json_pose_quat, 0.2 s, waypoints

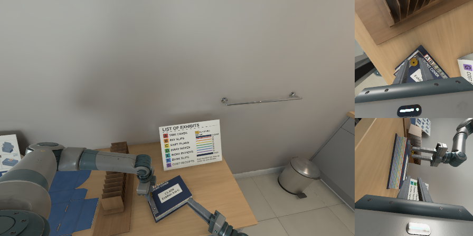R 454 85 102, 34 94 -5, 2 5 100, 24. L 427 301 78, 0 0 -100, 96 27 0, 35. Base. Camera 137 32 852, 75 29 -59, 36 -93 0
{"right": {"position": [0.454, 0.085, 0.102], "rotation": [0.118, 0.124, 0.713, 0.679], "gripper": 0.024}, "left": {"position": [0.427, 0.301, 0.078], "rotation": [0.000, -0.604, -0.797, 0.002], "gripper": 0.035}, "base": [0.000, 0.000, 0.000]}

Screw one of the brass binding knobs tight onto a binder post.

{"left": {"rotation": [0.000, -0.353, -0.936, 0.003]}}
